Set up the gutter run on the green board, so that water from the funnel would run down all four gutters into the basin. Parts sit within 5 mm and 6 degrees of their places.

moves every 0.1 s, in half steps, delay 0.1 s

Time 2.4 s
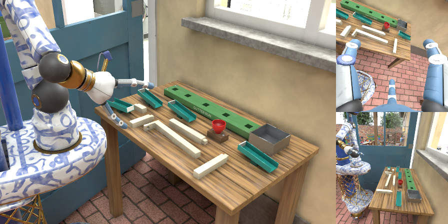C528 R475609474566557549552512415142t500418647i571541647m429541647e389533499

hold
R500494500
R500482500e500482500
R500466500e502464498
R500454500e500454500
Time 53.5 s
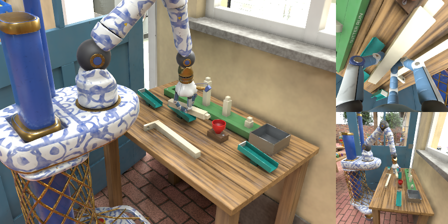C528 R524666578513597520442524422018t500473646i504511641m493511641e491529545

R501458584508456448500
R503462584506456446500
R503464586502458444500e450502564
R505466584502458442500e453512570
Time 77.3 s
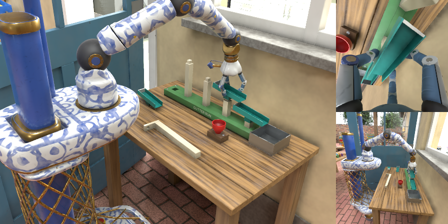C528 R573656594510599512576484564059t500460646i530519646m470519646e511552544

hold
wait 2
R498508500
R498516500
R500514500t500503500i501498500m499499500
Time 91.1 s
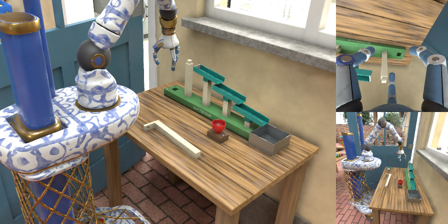C528 R498636622501598518449485585086t500449647i544526647m456526647e484525547

R422534499488418496500
R422540499488418496500
R420544497486420497500
R422548497484422501500
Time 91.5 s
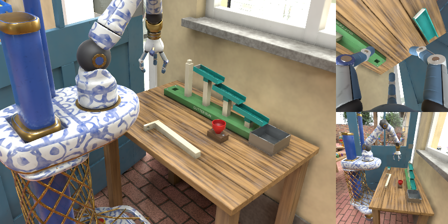C528 R481643621498600509409494542086t500449647i544525647m456526647e485530554

R420552495484424503500
R418558491484426507500
R414562489484428509500
R414564489484430511500
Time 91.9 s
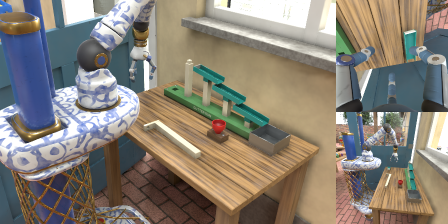C528 R464655620494600494401493488086t500449647i544525647m456526647e488540566

R416568487485434513500
R423568485487438516500
R441562486491448516500
R460550488495460514500
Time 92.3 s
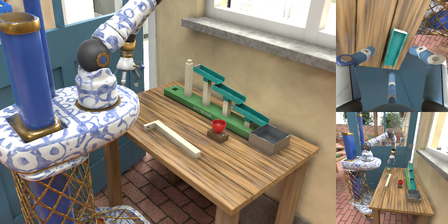C528 R447669616490598480418481446086t500449647i544526647m456526647e487555579

R482528493498478508500e507536514
R494508498
hold
hold
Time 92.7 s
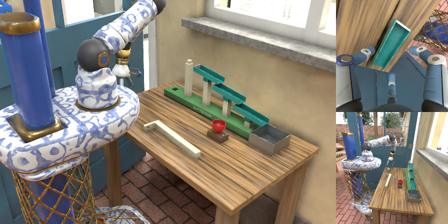C528 R443674615488597477427476436086t500449647i544526647m456526647e488560580

R500500500500500500500
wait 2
R498520498
R494538496500502498500
R492546494
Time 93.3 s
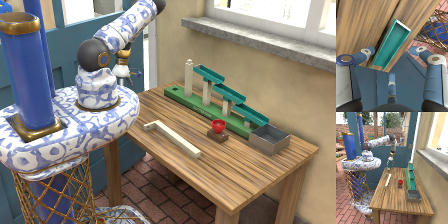C528 R443677615489597477427476436086t500449647i544526647m456526647e487562582

R494540494
R496534492502500500500
R498528494
R498518496
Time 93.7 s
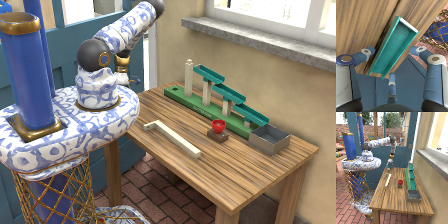C528 R442684614489597477427477436086t500449647i544526647m456526647e486566584

hold
hold
Rt500503500i498499500m502499500
Rt500509500i493496500m507496500
Rt500512500i490494500m510494500
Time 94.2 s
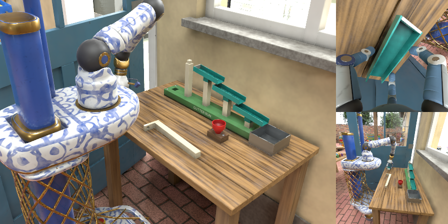C528 R442687613489597478427477436084t500450647i544525647m456525647e486567585

Rt500512500i490494500m510494500
Rt500503500i497498500m503498500
Rt500503499i496498499m504498499
R500498500t500504499i495496499m505496499
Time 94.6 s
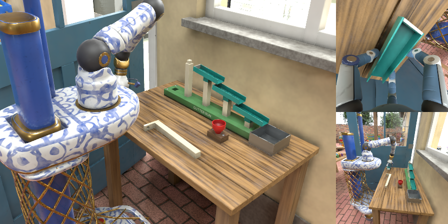C528 R442687613489597478427477436066t500459647i536521647m464521647e486567585

R500486500
R500472500t500507499i493495499m506496499
R500462498t500508499m506496499
R500456498
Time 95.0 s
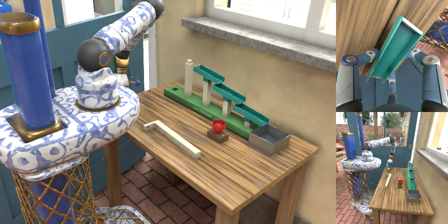C528 R442683613489597478427477436061t500459647i532520646m468520646e486563583

R500456500
R500460500
R500476500
hold
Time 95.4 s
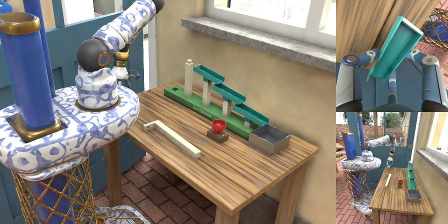C528 R442675613489597478427477436059t500460647i531520646m469520646e487559581

hold
hold
hold
R514482505500516496500
R530464513502534490500
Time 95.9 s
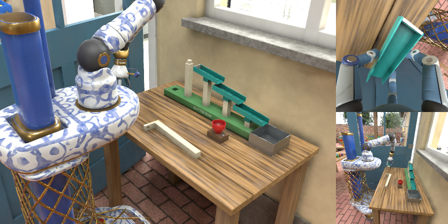C528 R442674613489597478426477437059t500460647i531520646m469520646e487557580

R549448520507554486500
R561442524507566482500
R567436527509574482500e498442456
R567436529509576484500e494444456
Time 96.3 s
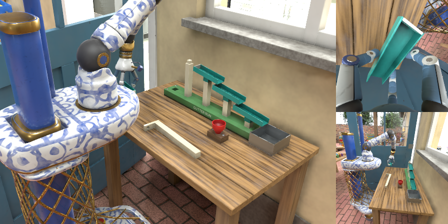C528 R453663618492599486405488471059t500460647i531520646m470520646e486545572

R569436529511578486500e490446458
R569438529510578488500
R569438527510580490500
R567440525510580492500
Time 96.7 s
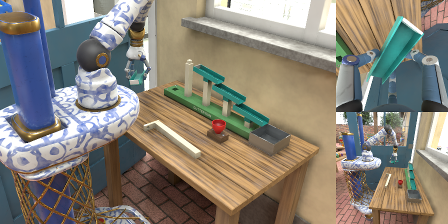C528 R467650624496600496404497526059t500460647i531520646m470520646e484535564

R567440525512580494500
R567442525512580496500
R569446523512580498500
R571450523512580500500
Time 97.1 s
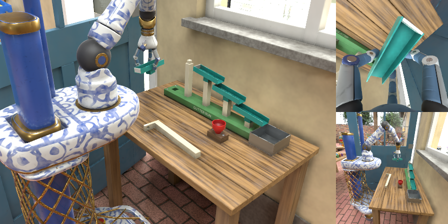C528 R482638630499600506434495575059t500460647i531520646m470520646e480528558

R575452523512580502500
R577456525512580504500
R581464525512580506500
R587470527510580506500
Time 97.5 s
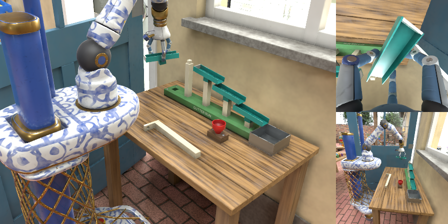C528 R497628635502599514486487598059t500460647i531520646m470520646e480527556

R593476528510580508500
R595484528510578510500
R595494526510576510500
R591502526508574510500
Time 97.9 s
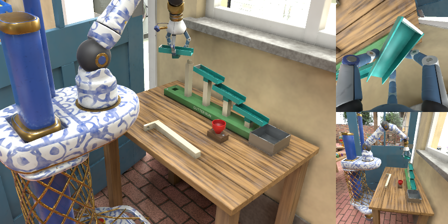C528 R517624641504598518543482588059t500460647i531520646m470520646e484533561

R571510521506562508500
R550516514504546506500
R524512507502526502500
hold
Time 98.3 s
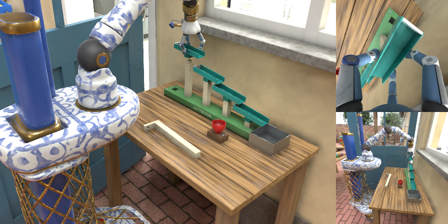C528 R531626645505598519576484564059t500460647i531520646m470520646e488540566

hold
hold
hold
hold
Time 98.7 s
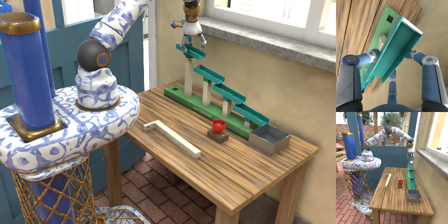C528 R531626645506598519576483562059t500460647i531520646m470520646e488540566

hold
R498504496502498500500
R498510492502498502500
R498514492502498502500
R498514496
R498514500
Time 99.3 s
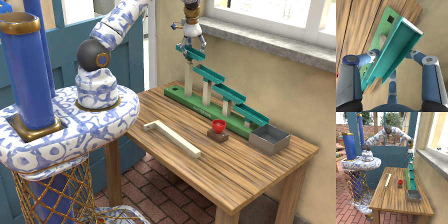C528 R531628644504598521576483563059t500460647i531520646m470520646e488539564

R500514500
hold
hold
hold
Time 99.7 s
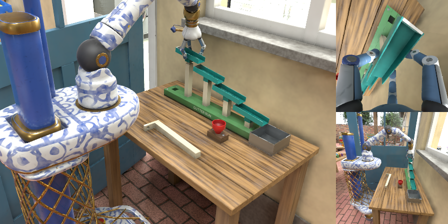C528 R530631644504598521576483563059t500460647i531520646m470520646e489540565

hold
hold
R500508500
R500516500
R500514500t500502499i501498499m499498499
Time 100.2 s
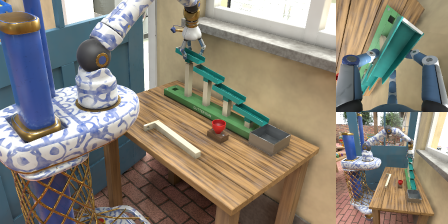C528 R530632644504598521576483563059t500460647i531520646m470520646e489540565

Rt500494500i509503501m491503501
Rt500489500i514506501m486506501
Rt500489500i514506501m486506501
Rt500493500i508504500m492504500
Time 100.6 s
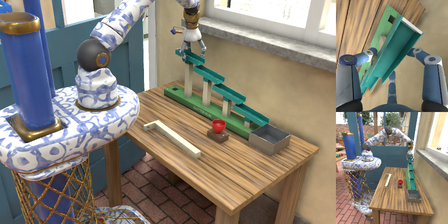C528 R530633644504598521576483563082t500450647i542525647m458525647e489541565

hold
hold
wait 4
R504480500
R506462502
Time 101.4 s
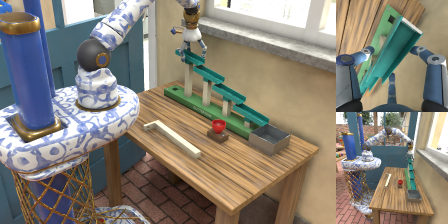C528 R530633644504598521576483563089t500448647i546526647m455526647e489540565

R508452498
R506456490t500503500i498499500m502499500
R503468466500502498500t500508500i493496500m507496500
R500484442500504496500t500512500i490494500m510494500
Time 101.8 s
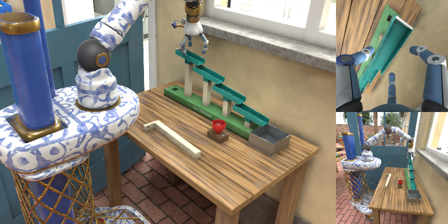C528 R532625643504598521576483563088t500448647i545526647m455526647e488538564

R495496416502504494500t500512500i490494500m510494500e484446439
R492504402502504494500t500511500i490494500m510494500
R490512392498506494500t500504499i494497499m505497499
R490520390496506496500t500502500i498499500
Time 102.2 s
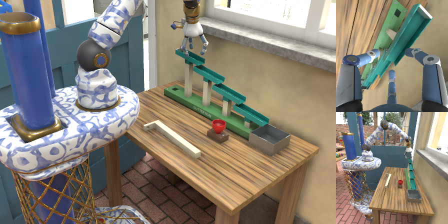C528 R531623625510597522577478560059t500464647i533519647m467519647e483525549

R488532387494506496500t500502499i498499499m502499499
R486542387492506496500t500506499i494496498m506497499
R484554391490504498500t500501500i498499499m501499500
R484564395488504500500t500503499i495497499m505497499
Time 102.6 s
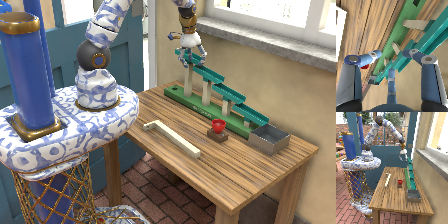C528 R529631601515597518578478558050t500467646i529516646m471517646e478519541

R482574399486504501500t500498501i502501501m498501501
R482580403484504503500
R482584407482502507500
R481586409482502507500
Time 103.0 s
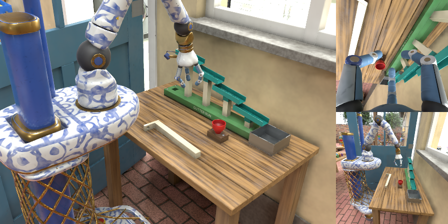C528 R525647580514599508580484558052t500466647i529517646m471517647e481521541

R481588409482502509500
R481588409484500509500
R483586411484498511500
R483582415484498509500
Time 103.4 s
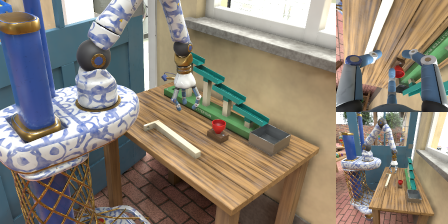C528 R522663563508600497581495558053t500466647i530517646m470517647e489527544

R487570433486500507500
R490554456488500506500
R497530478
hold
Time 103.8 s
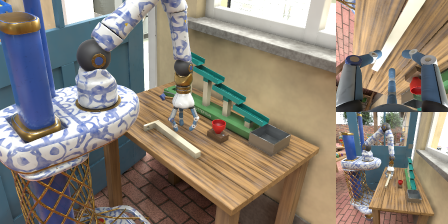C528 R519679548501599487580507559053t500466647i530517646m470517647e498538550

hold
R500498500
hold
hold
hold
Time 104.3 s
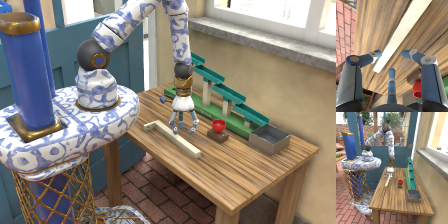C528 R519680548501599487580507559053t500466647i530517646m470517647e498538550

R500518498
R500536494500502500500
R500544492
R500540492
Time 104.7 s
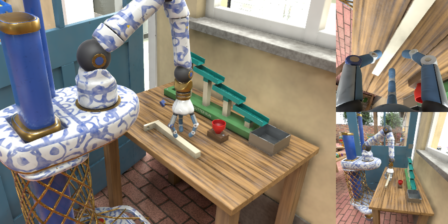C528 R519686547501599486581507558053t500466647i530517646m470517647e501544552

R500536494
R500530496
R500518498
hold
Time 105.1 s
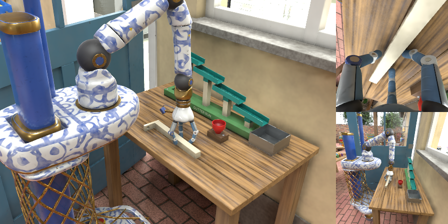C528 R519692546501599486581507558053t500466647i530517646m470517647e504549555

hold
Rt500503500i498499500m503499500
Rt500506500i496498500m505497500
hold
Rt500506500i496498500m505497500
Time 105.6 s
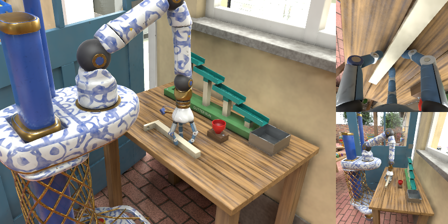C528 R519692546501599487581507558046t500470647i527516646m473516647e504549555

Rt500501500i496498500m505497500
Rt500499500i496498500m505497500
Ri496498500m505497499
Ri496498500m505497499
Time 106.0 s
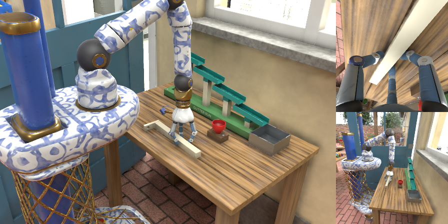C528 R519692546501599487581507558038t500470647i523513646m479513647e504549555

Ri496498500m505497499
Ri496497500m500499500
Ri496497500
Ri496497500m498500500
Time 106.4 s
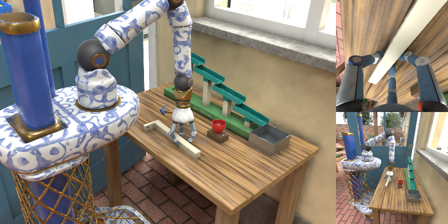C528 R519692546501599487581507558034t500469647i519512647m481512646e504549555

Ri495497500
Ri495496499
Ri495496499
Ri495496499
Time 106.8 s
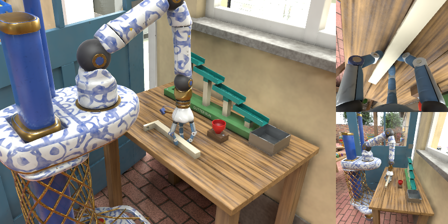C528 R519692546501599487581507558032t500469647i515510647m480511646e504549555

Ri495496499
Ri495496499
Ri495495499
Ri495495499
Ri494495499
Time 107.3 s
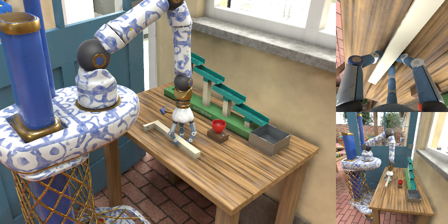C528 R519692546501599487581507558030t500468648i511509648m480511646e504549555

Ri494494499
Ri494494498
Rt500510497i490492494m508495497
Rt500524490i476484480m524487486
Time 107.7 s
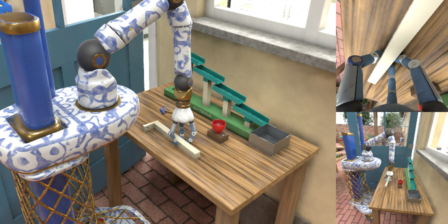C528 R519692546501599487581507558028t500467648i508507648m480511646e504549555

Rt500535483i466477465m534481474
R500496500t500536480i469476464m529482474
R500484500i471475466m527482476
R500472500t500535482
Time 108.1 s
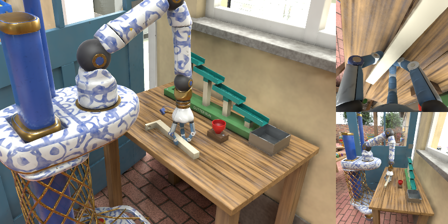C528 R519692546501599487581507558018t500471646i500508644m490508642e504548554

R500462500t500534482
R500454500
R500454498
R500460498
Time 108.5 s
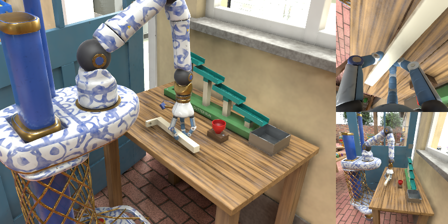C528 R519685546502599487581507558018t500471646i500508644m490508642e501542552

R500476500
hold
hold
hold
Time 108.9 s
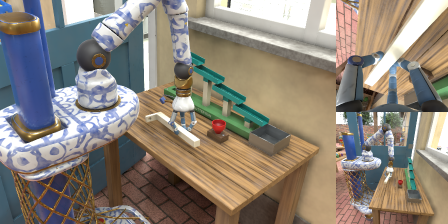C528 R519679546501599486581507558018t500471646i500508644m490508642e498538549

R500498500
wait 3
R497488522506504494500
R492476548512510488500
R487468578519514485500
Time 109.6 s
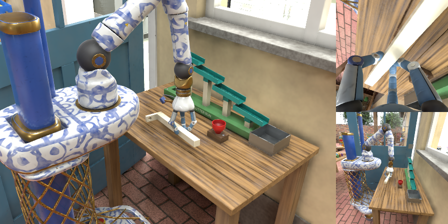C528 R519678549504599489582503557018t500471646i500508644m490508642e495536551

R484464599523514485500
R482462611525514485500
R480462615527514487500
R480464615529514487500
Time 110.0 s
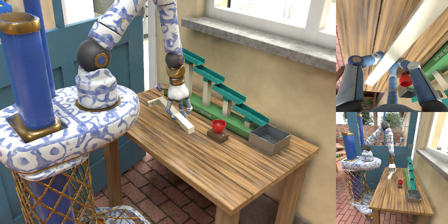C528 R515671570515599503587485547018t500471646i500508644m490508642e484530557

R480466615531516487500
R478466615533516487500
R478466611535516487500
R478468607539518487500
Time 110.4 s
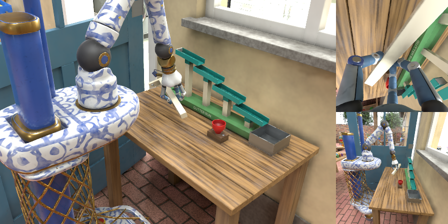C528 R512664592524595520589471534018t500471646i500508644m490508642e475528561

R478470605541520488500e449504536
R478472601543522488500e452510540
R478472597545524488500
R483476589546524490500
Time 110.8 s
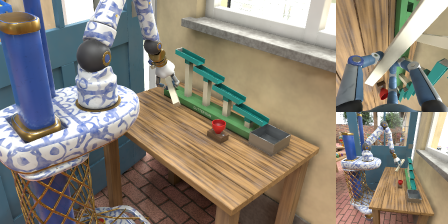C528 R507657617538582543589455507018t500471646i500508644m490508642e463529571

R485480585550524490500
R487484582552526492500
R491488578552526492500
R497494572552526492500
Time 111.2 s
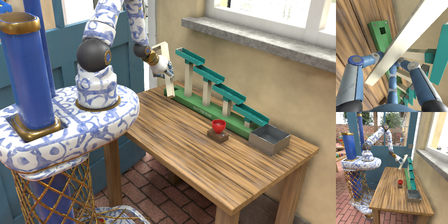C528 R504652635552561560585454474018t500471646i500508644m490508642e459536580

R505498570554526494500
R511502568556524494500
R520508565556522494500e502592554
R524514561556520496500
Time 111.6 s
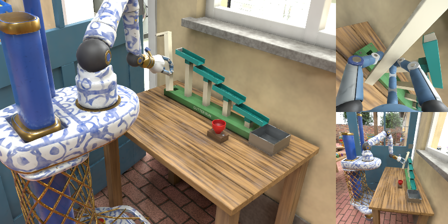C528 R505651648564538567577464447018t500471646i500508644m490508642e459547588

R528520555556516498500
R527526539548512500500
R521528525536508501500
R512518512520504501500i472475466
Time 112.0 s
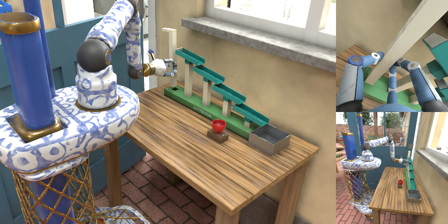C528 R510655660573509567568489428018t500471646i499508644m490508642e462571597

hold
hold
hold
hold
